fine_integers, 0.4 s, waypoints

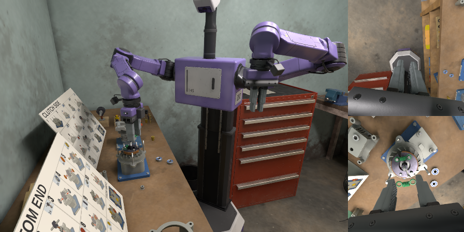R 547 -94 170, 0 0 -100, -97 -24 0, 40. L 420 330 317, 0 0 -100, 48 -88 0, 13. Base. Camera 1124 463 534, -79 -50 -34, -53 85 -1
54691,-9366,16968,-24750,19338,-37,4036,42022,33002,31729,-30457,-7701,-71,1307,0,0,0

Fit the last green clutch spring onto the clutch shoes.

54750,-9368,14256,-24674,19459,-39,3236,42037,32976,31732,-30454,-7698,-71,1307,2,0,-5
